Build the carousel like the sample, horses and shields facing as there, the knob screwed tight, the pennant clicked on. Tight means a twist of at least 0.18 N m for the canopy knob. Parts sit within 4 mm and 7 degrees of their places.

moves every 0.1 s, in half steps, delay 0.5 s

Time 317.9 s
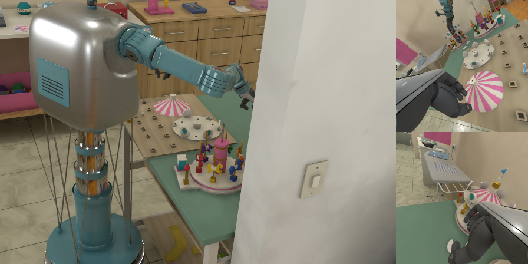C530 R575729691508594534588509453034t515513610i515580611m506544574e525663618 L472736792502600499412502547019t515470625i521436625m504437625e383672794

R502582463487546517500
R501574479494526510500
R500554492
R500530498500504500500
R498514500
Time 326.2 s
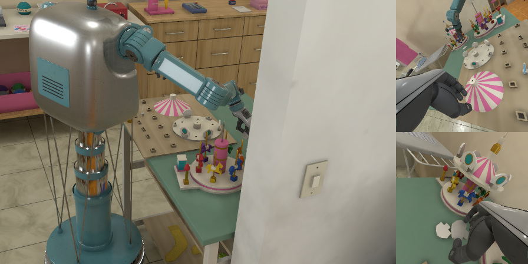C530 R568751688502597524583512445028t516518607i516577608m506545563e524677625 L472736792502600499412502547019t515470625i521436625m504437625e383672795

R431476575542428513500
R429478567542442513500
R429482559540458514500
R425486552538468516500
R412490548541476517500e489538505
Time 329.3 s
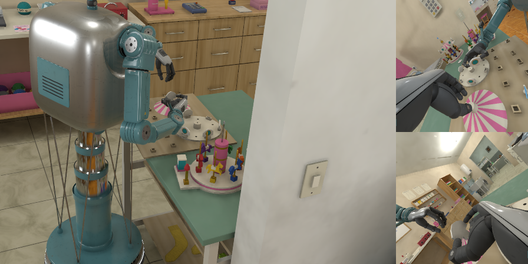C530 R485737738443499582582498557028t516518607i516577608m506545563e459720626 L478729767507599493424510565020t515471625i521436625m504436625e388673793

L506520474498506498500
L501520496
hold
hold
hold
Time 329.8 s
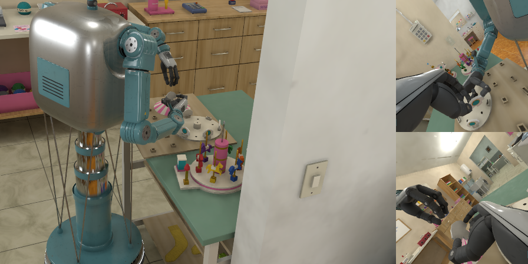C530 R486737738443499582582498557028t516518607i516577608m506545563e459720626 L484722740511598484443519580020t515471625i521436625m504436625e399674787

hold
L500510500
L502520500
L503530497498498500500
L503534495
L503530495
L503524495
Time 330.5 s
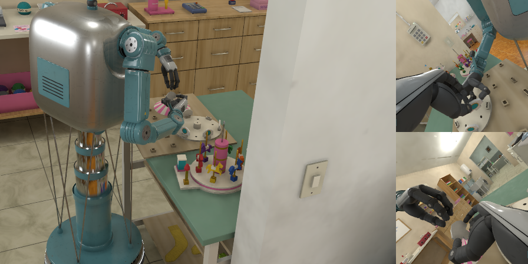C530 R485737738443499582582498557028t516518607i516577608m506545563e459720626 L484725739511598484443520580020t515471625i521436625m504436625e400676786

hold
L500504500
hold
hold
hold
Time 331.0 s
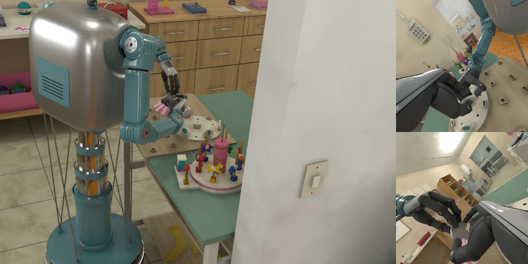C530 R485737738443499582582498557028t516518607i516577608m506545563e459720626 L485732738511598483442520579020t515471625i521436625m504436625e400680784

Lt500494500i500504501m500505500
hold
Lt500494500i500505500m500505500
Lt500494500i500507500m500506500
Lt500495500i500507500m500505500
Lt500495500i500506500m500506500
Lt500498499i500503499m500501499
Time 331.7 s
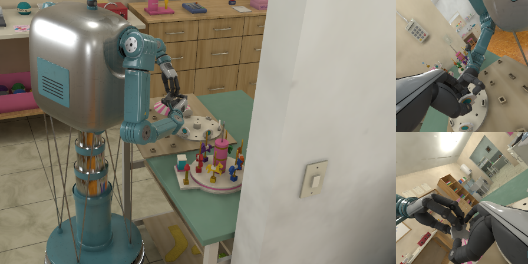C530 R485737738443499582582498557028t516518607i516577608m506545563e459720626 L485733738511598483442520579014t515467625i521439626m504439626e400680784

Lt501493497i500505497m500502498
Lt502487495i500508496m500503497
Lt502484494i499510496m501505498
hold
hold
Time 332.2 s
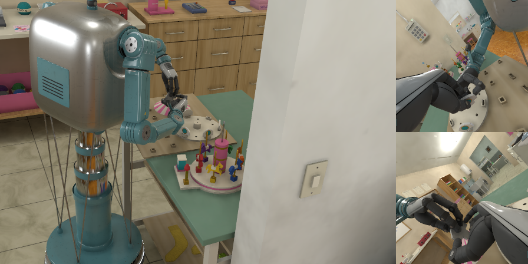C530 R485738738443499582582498557028t516518607i516577608m506545563e459720626 L485733738511598483442520579004t515463625i521445627m504445626e400680784

Lm500505498
hold
hold
Rt500502500i501497499
Rt499500500i500499500
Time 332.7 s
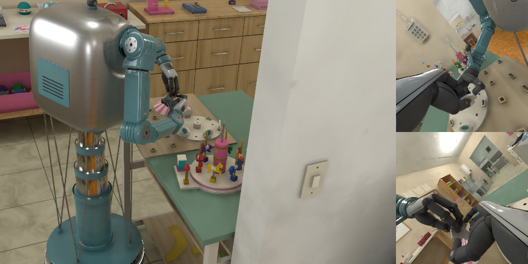C530 R485737738443499582582498557028t516518607i516577608m506545563e459720626 L485733738511598483442520579001t515461624i521445626m505445625e400681784

Rt500499500i500501500
Rt500498500i500502500
Rt500497501i499503502
Rt499495505i499505506m500499505
Ri499504505m500498507
Rt499497504m500498508
Rm500500506
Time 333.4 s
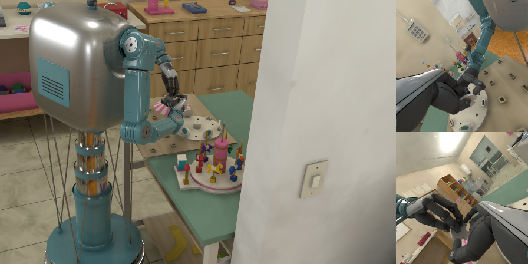C530 R485738738443499582582498557029t516517607i516577608m506545563e459720626 L485733738511598483442520579001t515461624i521445626m504445625e400681784

Rm500501505
hold
hold
R501500496
R506500490
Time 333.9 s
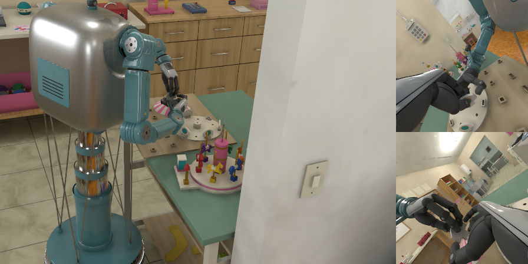C530 R485738738443499582582498557036t515512612i515583613m506543570e459720626 L485733738511598483442520579001t515461624i521445626m504445625e400680784

R517500476
R528500461
R534500451
R534500449
R529500457
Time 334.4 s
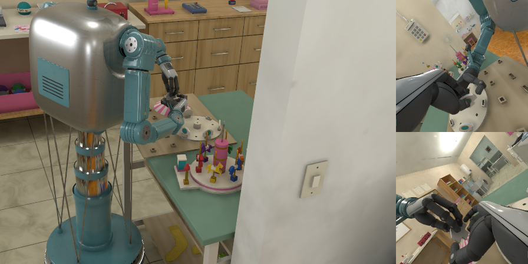C530 R486738737443499582582498557037t515512612i515583613m506544574e459720625 L485733738511598483442520579001t515461624i521445626m504445625e400680784

R522502469
R513500483
hold
hold
hold
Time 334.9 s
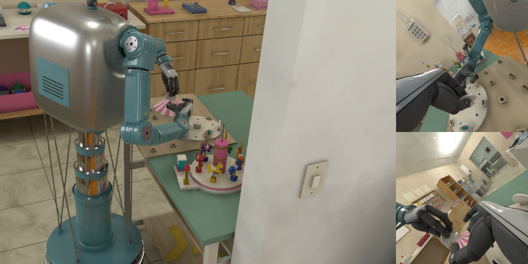C530 R494738726443499582582498557037t515512612i515583613m506544574e461717619 L485733738511598483442520579001t515461624i521445626m504445625e400681784

R503488493
R506472482
R510444463
R515418447e519454430
R520396436
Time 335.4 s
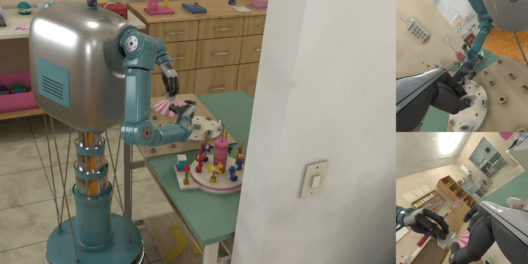C530 R495737724443499582582498557037t515512612i515583613m506544574e461717618 L485733738511598483442520579001t515461624i521445626m504445625e400680784

R521386430
R518390432
R516404441
R511430459
R508456474 L500502500
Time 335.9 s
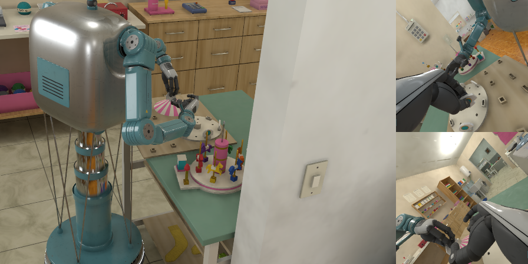C530 R498724715443499582582498557037t515512612i515583613m506544574e463711609 L485733738511598483442520579001t515461624i521445626m504445625e400680784

R505478487 L503506495502492502500t501487495i500510496
L506512488505480503500
L510522479508462506500
L512532473510448510500e512490497
L516536464508440510500e512524479
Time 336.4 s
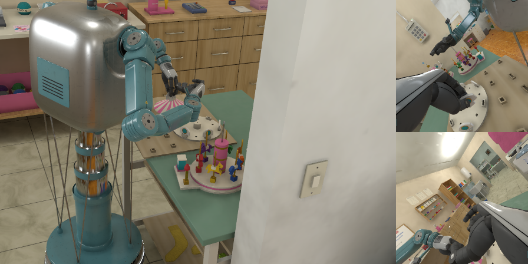C530 R502700700443499582582498557037t515512612i515583613m506544574e465694591 L485733738511598483442520579001t515461624i521445626m504445625e400681784

L520538463508436510500e513554458
L521540465507432513500
L524542468507430513500
L522548470505434513500
L514546480504458509500
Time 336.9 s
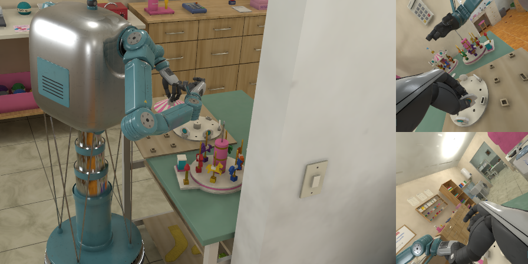C530 R502699700443499582582498557037t515512612i515583613m506544574e465694591 L487739734509599493421512560001t515461624i522446625m504445625e401679784

L505540493503482503500
L498524500
hold
hold
hold
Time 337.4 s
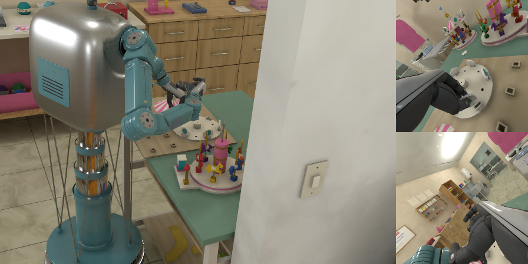C530 R502699700443499582582498557037t515512612i515583613m506544574e465694591 L492750725499600500400499509001t515461624i522446625m504445625e407693769

hold
L500500502
L500502502501498496500
L502504502503494493500
L500508500
L500510498
L500512500500500498500
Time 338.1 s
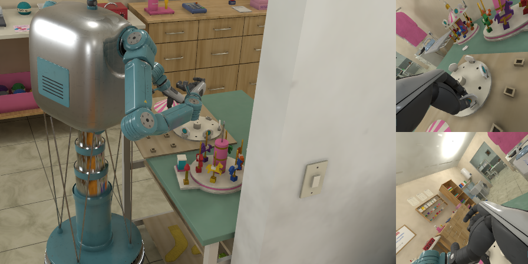C530 R502699700443499582582498557037t515512612i515583613m506544574e465694591 L492754725499600501400499505001t515461624i522446625m504445625e407696765

L500510500
L500510500t502486496m500506497
L500510500
L500512500
L500510500
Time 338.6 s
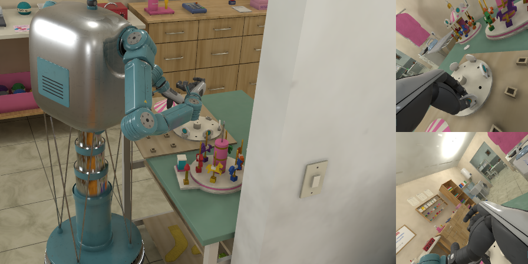C530 R502699700443499582582498557037t515512612i515583613m506544574e465694591 L493756725502600502400502502001t515461624i522446625m504445625e406698764

L500506500
L500500500
hold
hold
hold
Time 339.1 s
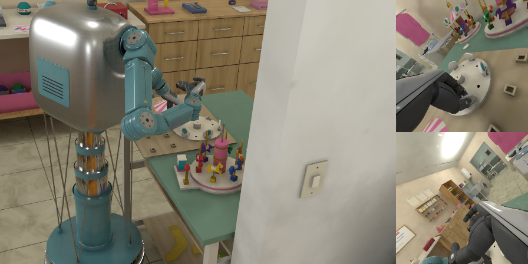C530 R502699700443499582582498557037t515512612i515583613m506544574e465694591 L493759725503600502400503502001t515461625i522446625m504445625e406699764

hold
hold
Lt501491497i499506498m500503498
Lt500499500i500501500m500501500
Lt500501500i500499500m500499500
Lt500502500i500499500m500498500
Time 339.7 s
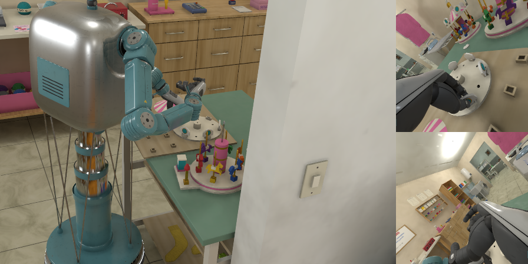C530 R502699700443499582582498557037t515512612i515583613m506544574e465694591 L493758725503600502400503502001t515462625i522446625m504445625e406699764

Lt500502500i500498500m500498500
Lt500502500i500497500m500497500
Lt500506500i500493500m500493500
Lm500494500
hold
hold
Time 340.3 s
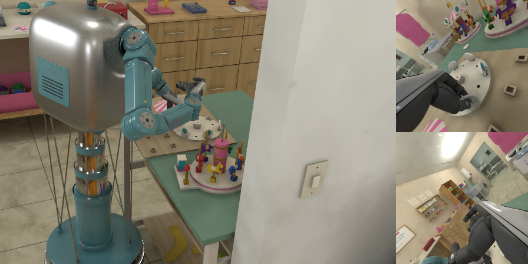C530 R502699700443499582582498557037t515512612i515583613m506544574e465694591 L493758725503600502400503502005t515464625i522444626m504444625e406699764

Lm501500500
hold
L500496500
L500486500
L500468500
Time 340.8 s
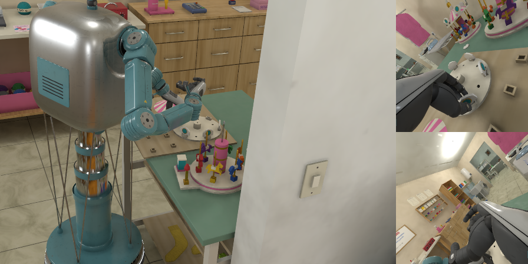C530 R502699700443499582582498557037t515512612i515583613m506544574e465694591 L493759725503600502400503502018t515470625i522437626m503437625e406699764

L500444502
L503426503
L505420505
L503428505
L503448503e512472516
L500470502
